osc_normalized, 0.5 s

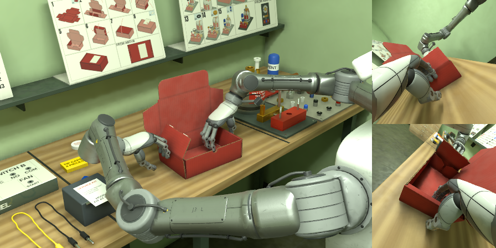R 688 -163 820, 0 -2 -100, 21 98 -2, 59, tips 12 13 134, 25 89 136, 7 89 135, -12 89 131. L 713 100 851, -8 -55 -83, 11 82 -56, 37, tips 14 -24 134, 25 -78 135, 7 -76 135, -11 -78 131. Base. Camera -261 893 1573, 66 -62 -43, -69 -72 -2

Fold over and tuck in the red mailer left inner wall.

[-0.002, 0.001, 0.002, 0.000, 0.000, 0.000, -0.18, 0.000, 0.000, 0.000, 0.000, 0.000, 0.000, 0.000, 0.000, 0.000, 0.000, 0.000, 0.000, -0.031, -0.274, 0.125, -0.129, 0.015, 0.000, 0.26, 0.000, 0.000, 0.000, 0.000, -0.007, 0.005, -0.003, -0.008, 0.003, 0.000, 0.000, 0.000, 0.000, 0.000, 0.000]
